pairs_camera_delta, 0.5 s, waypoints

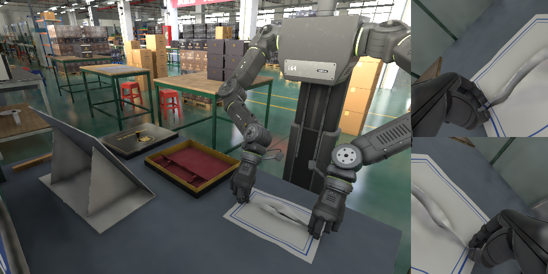R 123 195 702, 0 91 41, -53 34 -77, 4, tips 13 26 104, 20 39 104, 5 47 105, -8 34 56, -18 33 50. L 290 243 591, 0 91 41, 65 -31 69, 10, tips 14 -30 104, 20 -51 105, 5 -54 105, -9 -35 49, -18 -34 45. Base. Camera 478, 0 -91 -41

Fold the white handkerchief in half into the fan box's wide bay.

R: position x=+0 y=+0 z=+0 grip=-4 thumb thumb_x=+0 thumb_y=+9 thumb_z=+0 index index_x=+0 index_y=+0 index_z=+0 middle middle_x=+0 middle_y=-8 middle_z=+0 ring ring_x=+0 ring_y=+0 ring_z=+1 little little_x=+0 little_y=+0 little_z=+0 | L: position x=+0 y=+0 z=+0 grip=-4 thumb thumb_x=-1 thumb_y=-3 thumb_z=-1 index index_x=+0 index_y=+2 index_z=+0 middle middle_x=+0 middle_y=+2 middle_z=+0 ring ring_x=+0 ring_y=+0 ring_z=+0 little little_x=+0 little_y=+0 little_z=+0 | base forward=+0 left=+0 turn_left=+0.0
